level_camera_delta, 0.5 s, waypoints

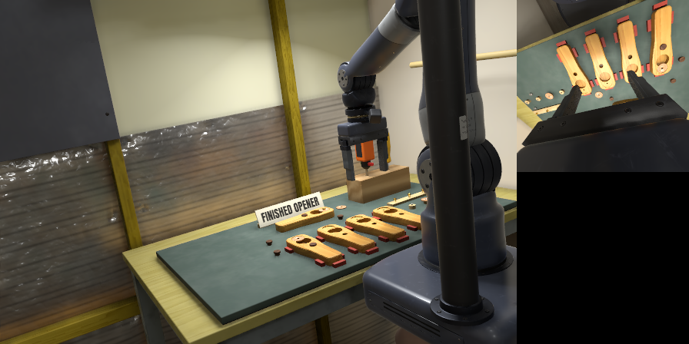R 221 262 1086, 0 100 0, -90 0 -44, 88. Base. Camera 437, -3 20 98, 99 15 0

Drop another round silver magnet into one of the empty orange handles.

R502500501500500500500 B498368492
